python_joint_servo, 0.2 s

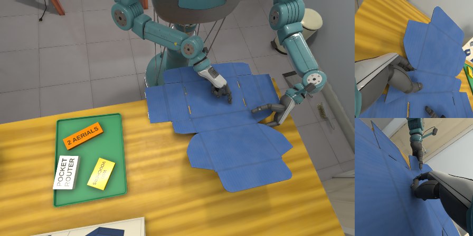R joints 14 13 -45 104 -12 -43 18, 468 -1 808, 43 8 -90, 73 56 40, 0, tips 33 78 94, 29 109 122, 6 41 64. L joints 43 10 -9 55 64 -69 35, 593 107 858, -20 -93 -32, -83 -1 56, 29, tips 15 -26 125, 21 -72 126, 4 -68 125. Torso joints 319. Base. Camera 719 -303 1449, -28 19 -94, 23 97 12
right.servo_j([0.251, 0.223, -0.786, 1.809, -0.203, -0.746, 0.315])
right.gripper.move(0.000)
right.move_thumb(0.033, 0.078, 0.094)
right.move_index(0.029, 0.109, 0.122)
right.move_middle(0.006, 0.041, 0.064)
left.servo_j([0.747, 0.180, -0.153, 0.962, 1.119, -1.212, 0.603])
left.gripper.move(0.029)
left.move_thumb(0.015, -0.026, 0.125)
left.move_index(0.021, -0.072, 0.126)
left.move_middle(0.004, -0.068, 0.125)
torso.move(0.319)
base.move(0.000, 0.000, 0.000)

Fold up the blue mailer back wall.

right.servo_j([0.251, 0.221, -0.794, 1.781, -0.207, -0.749, 0.309])
right.move_thumb(0.034, 0.069, 0.103)
right.move_index(0.030, 0.106, 0.123)
left.servo_j([0.757, 0.178, -0.153, 0.943, 1.120, -1.209, 0.595])
left.gripper.move(0.027)
left.move_thumb(0.016, -0.025, 0.125)
left.move_index(0.021, -0.068, 0.125)
